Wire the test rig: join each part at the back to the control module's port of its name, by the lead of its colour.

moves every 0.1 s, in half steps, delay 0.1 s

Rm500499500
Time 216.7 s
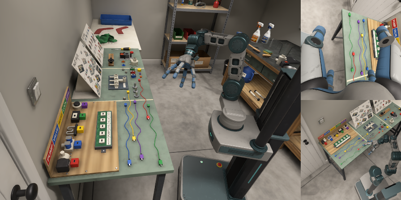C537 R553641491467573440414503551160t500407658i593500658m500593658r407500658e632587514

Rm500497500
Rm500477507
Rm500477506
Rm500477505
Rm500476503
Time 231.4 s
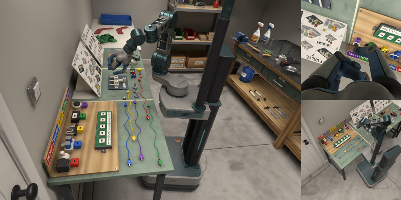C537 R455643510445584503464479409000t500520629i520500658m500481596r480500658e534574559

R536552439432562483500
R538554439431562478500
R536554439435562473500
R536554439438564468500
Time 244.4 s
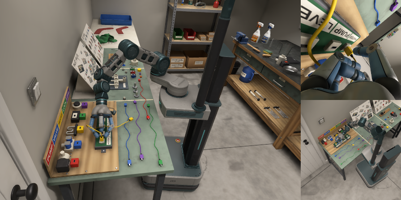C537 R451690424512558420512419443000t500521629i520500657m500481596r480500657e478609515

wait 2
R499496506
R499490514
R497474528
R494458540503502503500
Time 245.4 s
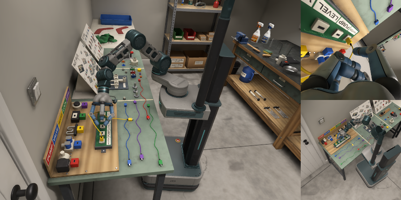C537 R450676435500567426517427434000t500521629i520500657m500481596r480500657e487596524

R537458534555558510500e615434494
R545480540559566488500
R546506545561566470500
R547530543563562456500
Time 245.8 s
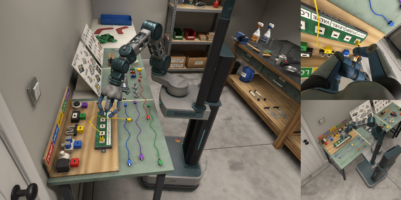C537 R458670445478592469479464409000t500521629i520500657m500481596r480500657e509581521

R545546540565554448500
R544556540568546443500
R540564539570538443500
R536566536570530445500
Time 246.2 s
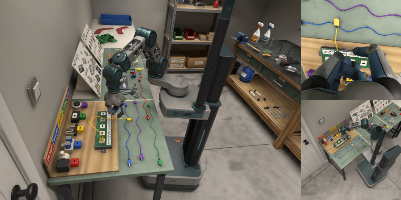C537 R468681455513598517445521419000t500521629i520500657m500481596r480500657e496590500

R531560533561522454500
R522550526548514465500
R516536517530506479500
R510524509515502489500
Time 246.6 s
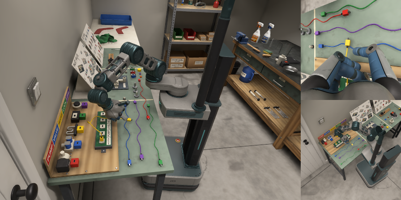C537 R474691461539581544447559439000t500521629i520500657m500481596r480500657e485601485

hold
hold
hold
R500494500
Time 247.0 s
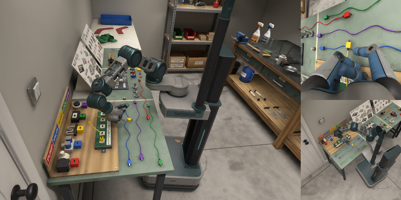C537 R475692462541578547449563441000t500521629i520500657m500481596r480500657e482604481

R500486500
R498478501500506502500
R495472505499512506500
R488476514495528511500
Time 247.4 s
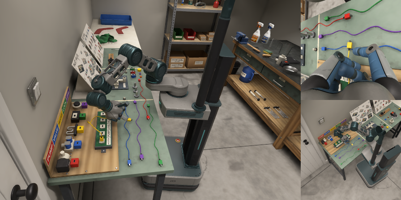C537 R474689462542579546447562443000t500521629i520500657m500481596r480500657e483602481

R482486522492544516500
R474502530489562518500
R468512535489572518500
R471518532490566514500
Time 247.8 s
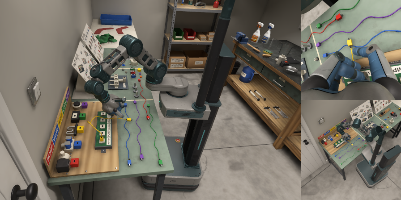C537 R469688467545587522420550468000t500521629i520500657m500481596r480500657e482592494

R479520526492550508500
R488518515495530503500
R494512507498516501500
R498506501
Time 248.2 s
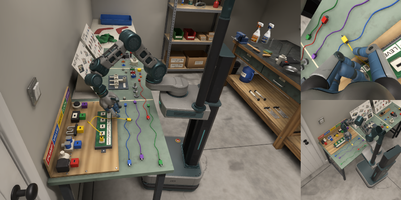C537 R466692470545589507412546487000t500521629i520500657m500481596r480500657e481590500

hold
hold
R508506502
R518512502
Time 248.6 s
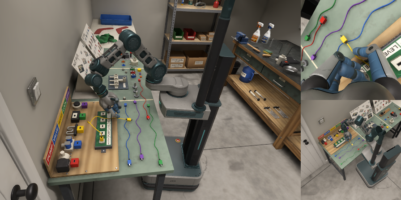C537 R467693470545589506412546489000t500521629i520500657m500481596r480500657e480590500

R530522503
R536528505500502500500
R538532505
R534532504
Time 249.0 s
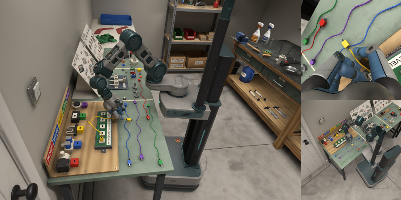C537 R473697471545589506412546489000t500521629i520500657m500481596r480500657e482590500

R524528502
R514522501
R506514501
R504508501
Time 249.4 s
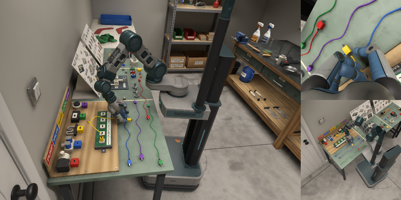C537 R477703472545589506412546489000t500521629i520500657m500481596r480500657e482590499

hold
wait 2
Ri490500500r511500499
hold
Ri489500499r512500498
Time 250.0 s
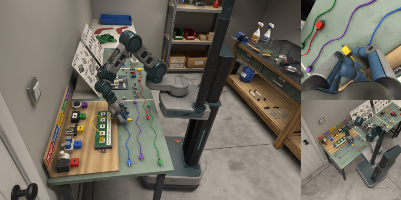C537 R477704472545589506412546489000t500521629i516500657m500481596r484500657e482591499

Ri491500497r508500497
Ri492500497r508500497
Ri487500494r511500495
Ri483500491r516500492
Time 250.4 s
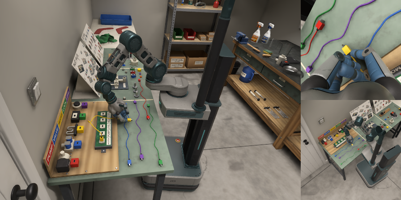C537 R477704472545589506412546489000t500521629i511500657m500481596r490500657e482591499

Ri481500489r518500490
Ri480500488r520500488
hold
hold
R500492500
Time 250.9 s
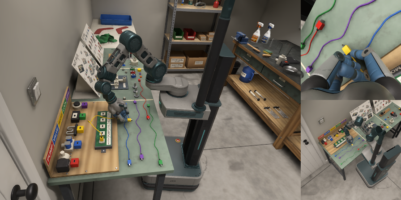C537 R477704472545589506412546489000t500521629i510500657m500481596r490500657e482591499

R500482500
R500472500
R500468500500500498500
R500478500
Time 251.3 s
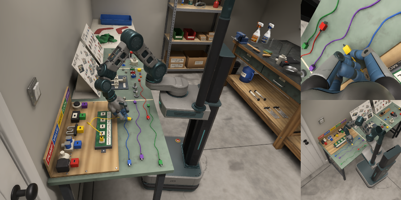C537 R477698472546589506412546489000t500521629i510500657m500481596r490500657e484588500

R500490500
R500498500500500500500
hold
hold
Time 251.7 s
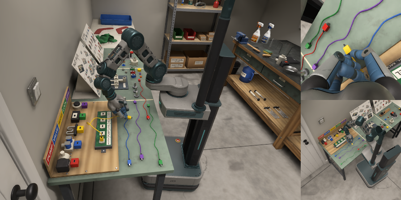C537 R477697472546589506412546489000t500521629i510500657m500481596r490500657e484588500

R498492500498498501500
R494478499494496507500
R485456494483488518500e540470539
R474436489474480529500e561458559
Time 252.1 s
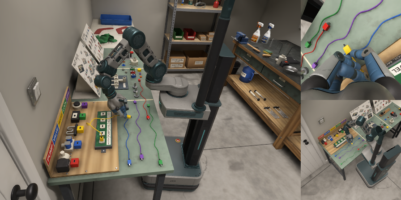C537 R476694471542590504411542486000t500521629i510500657m500481596r490500657e486586502

R461418484464470543500
R450410479458460553500
R437420474458452561500
R423438468461448562500
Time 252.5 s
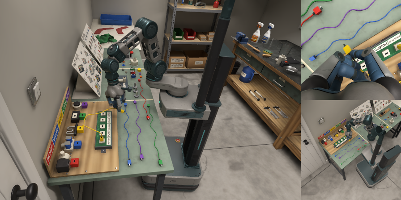C537 R466678467512598484410504457000t500521629i510500657m500481596r490500657e501577516

R411464461466442562500
R400484456470438562500
R391496456475434560500
R388502453478430554500
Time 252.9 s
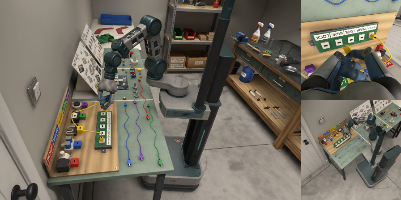C537 R443670456480588457452452426000t500521629i510500657m500481596r491500657e504576524

R390512454481424543500
R397522459482420531500
R415534470481424512500
R434546477481432495500
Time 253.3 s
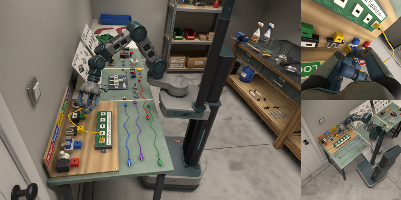C537 R425672448488578439502438421000t500521629i510500657m500481596r491500657e487585521

R454552486483446487500
R471554493485460486500
R488544499488476489500
R500530502
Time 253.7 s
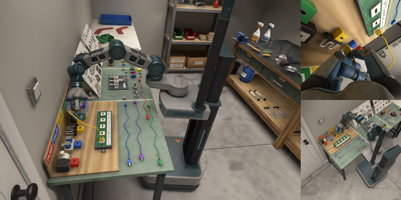C537 R416683444518570431524428434000t500521629i510500657m500481596r491500657e458617517

R501514502
R501504502
hold
hold
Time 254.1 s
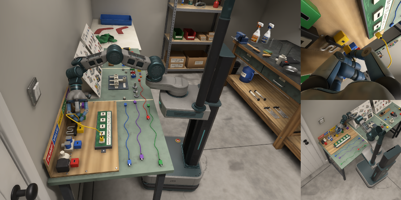C537 R417684445519569430523428435000t500521629i510500657m500481596r491500657e457619517

hold
R500504500
R500508500
R500512500
R500514500500500498500
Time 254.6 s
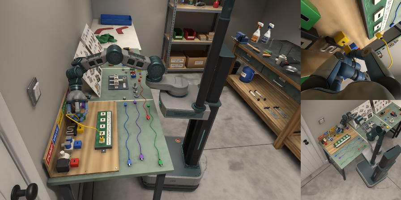C537 R417685445519569430523428435000t500521629i510500657m500481596r491500657e457619517

R500514500
R502512499
R502512499
R500516498
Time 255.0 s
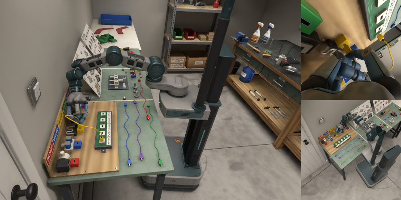C537 R417688445520569430523427435000t500521629i510500657m500481596r491500657e456621517

R499520498
R500522498i492500495r507500495
R499526498i488500492r510500493
R499526498i486500491r512500492
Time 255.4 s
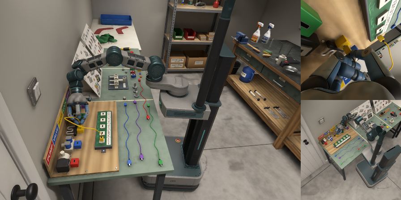C537 R417689444520568430523427436000t500521629i510500657m500481596r491500657e456621517

R501524496i482500489r516500490
Ri482500489r518500489
R499524496r517500491
R499522498
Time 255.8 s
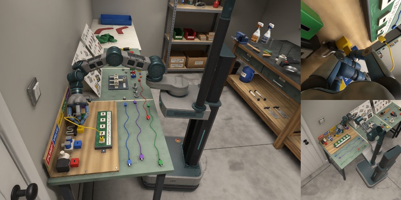C537 R417690444519568429523427436000t500521629i509500656m500481596r490500656e456622517

R498516500
R500510502
R500508502
hold
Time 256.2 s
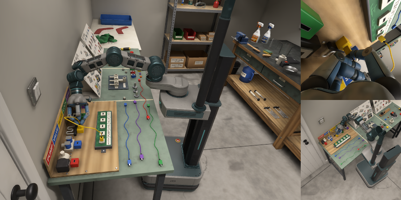C537 R417690444520568430523427435000t500521629i509500656m500481596r490500656e456622517

R500508502502500500500i493500498r508500497
Ri490500497r512500495
Ri488500496r514500494
Ri509500500r491500500
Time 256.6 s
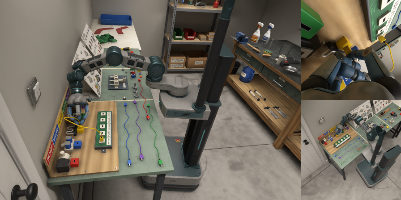C537 R417690445519569430523427435000t500521629i509500657m500481596r490500657e456621517

Ri509500500r491500500
Ri509500500r491500500
Ri509500500r491500499
R500504500i509500499
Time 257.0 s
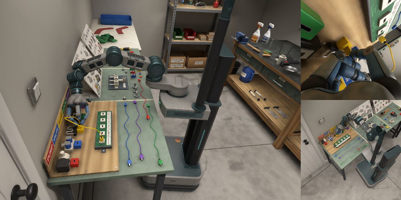C537 R417691445519569430523428435000t500521629i512500655m500481596r483500657e456621517

Ri509500499r498500499
Ri505500501r501500500
Ri501500502r502500501
Ri498500502
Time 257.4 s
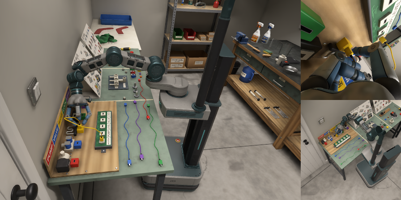C537 R417691445519569430523428435000t500521629i523500655m500481596r479500656e456622517

Rr501500501
Ri498500501
hold
hold
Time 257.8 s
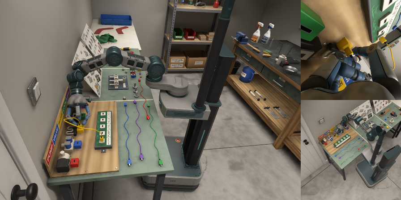C537 R417691445519569430523428435000t500521629i521500657m500481596r480500657e456621517

hold
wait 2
R499496506
R497488512
R494472523
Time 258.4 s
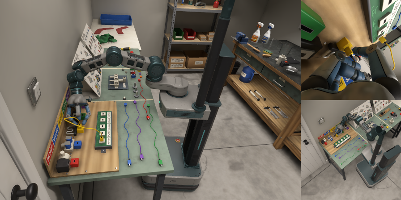C537 R417690445519569430523428435000t500521629i520500657m500481596r480500657e456621517

R492456533500502498500
R488432538502510490500
R491414535505520481500
R505416528509528471500
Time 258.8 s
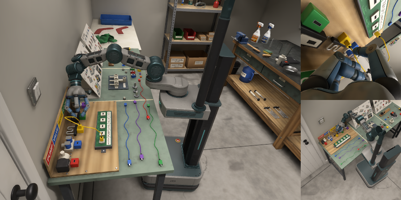C537 R414676453518569430513428432000t500521629i520500657m500481596r480500657e456618521

R517424523511536464500
R531434522513544458500e530438528
R553450526514550452500
R576466536515554448500
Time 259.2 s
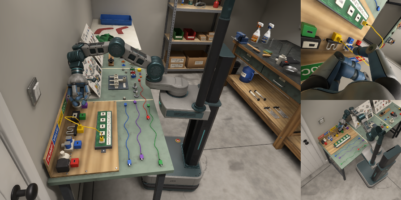C537 R419664457518570431477435428000t500521629i520500657m500481596r480500657e460610523

R595482541516558444500
R610494546517562442500
R618500555519564441500
R622500556519566441500
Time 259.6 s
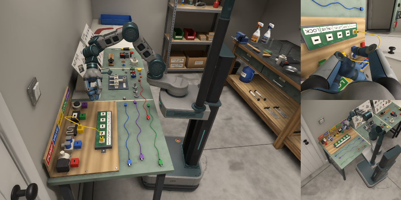C537 R439660466516571432426462444000t500521629i520500657m500481596r480500657e479588532

R623500552518566438500
R623500552516566438500
R623502554515566440500
R621506553517566440500e613478533
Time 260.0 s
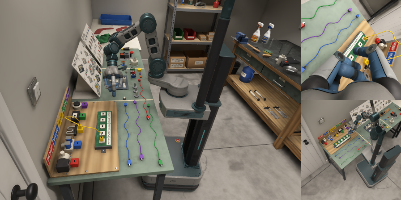C537 R467661479513573433401511493000t500521629i520500657m500481596r480500657e509575541

R615518550515568440500e601490540
R604532547515566440500e582496550
R583544538513558450500e548500555
R565548529510548459500e522502551
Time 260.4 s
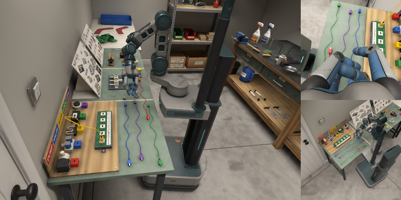C537 R487665488512575435417543535000t500521629i520500657m500481596r480500657e525573548

R556550524507542463500e509504539
R562562526508548459500e505510530
R571578528510558453500e501516521
R569580530511556455500e498522510
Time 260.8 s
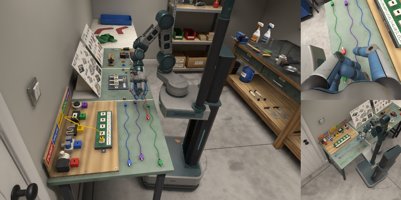C537 R501680494511576436457562566000t500521629i520500657m500481596r480500657e528575558

R556572524509546463500e494526500
R535552515506530477500e490522498
R518532509503516488500e490514498
R505516503e497512497
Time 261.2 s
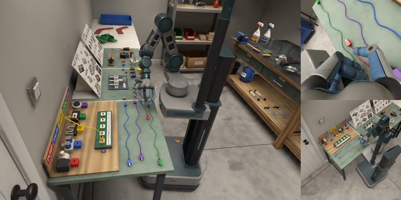C537 R510692498510577437487564576000t500521629i520500657m500481596r480500657e526579557

R502506500500500498500
hold
hold
hold
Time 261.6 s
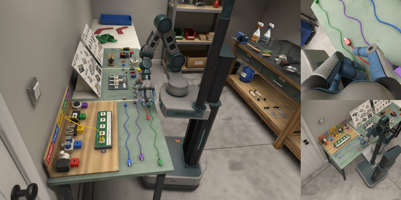C537 R510693498510577437488564576000t500521629i520500657m500481596r480500657e526580557

R502504492
R502512484
R503522472e485516478
R505528462e485526469
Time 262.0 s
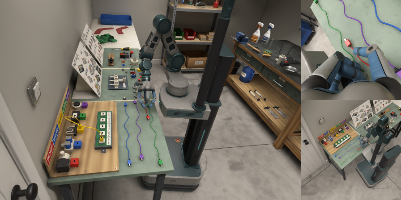C537 R510695495511577437488564576000t500521629i520500657m500481596r480500657e524582555

R506532460e486528467
R504532466e485530469
R503528478e489524479
R503520488e493516488
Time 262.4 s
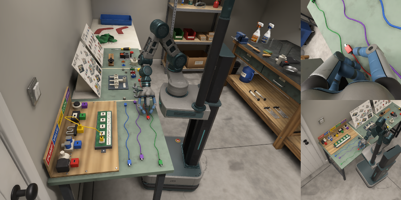C537 R512702488511577437488564576000t500521629i520500657m500481596r480500657e521587549

R500514494e496510493
R501508496
hold
hold
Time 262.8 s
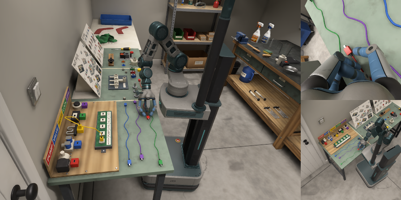C537 R512704487510577437487564576000t500521629i520500657m500481596r480500657e520589547

hold
hold
Ri489500499r510500499
hold
Ri489500498r511500498
